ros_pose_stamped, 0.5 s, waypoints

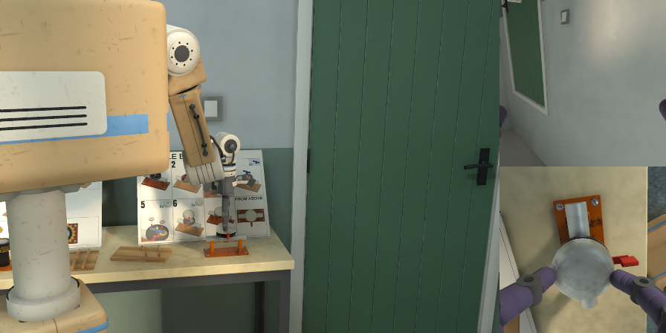R 261 -556 94, 0 0 -100, -83 55 -1, 46, tips 0 -31 146, 0 31 146. L 347 254 617, 32 -94 -7, 94 32 -4, 126, tips 0 75 146, 0 -74 147. Base. Camera -893 153 553, 81 -55 -21, -57 -83 1
right_pose: {position: {x: 0.2610, y: -0.5559, z: 0.0939}, orientation: {x: -0.473, y: 0.881, z: -0.002, w: 0.001}}
right_gripper: {position: 0.0456}
right_thumb: {thumb_x: 0.0000, thumb_y: -0.0311, thumb_z: 0.1455}
right_index: {index_x: 0.0000, index_y: 0.0311, index_z: 0.1464}
left_pose: {position: {x: 0.3474, y: 0.2544, z: 0.6172}, orientation: {x: 0.414, y: 0.603, z: -0.408, w: 0.547}}
left_gripper: {position: 0.1261}
left_thumb: {thumb_x: 0.0000, thumb_y: 0.0746, thumb_z: 0.1460}
left_index: {index_x: 0.0000, index_y: -0.0741, index_z: 0.1465}
base: {forward: 0.0000, left: 0.0000, turn_left: 0.000}

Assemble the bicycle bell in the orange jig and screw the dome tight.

right_pose: {position: {x: 0.2612, y: -0.5555, z: 0.0928}, orientation: {x: -0.185, y: 0.983, z: -0.002, w: 0.000}}
right_gripper: {position: 0.0303}
right_thumb: {thumb_x: 0.0000, thumb_y: -0.0272, thumb_z: 0.1447}
right_index: {index_x: 0.0000, index_y: 0.0237, index_z: 0.1450}
left_pose: {position: {x: 0.3475, y: 0.2549, z: 0.6173}, orientation: {x: 0.414, y: 0.603, z: -0.407, w: 0.547}}
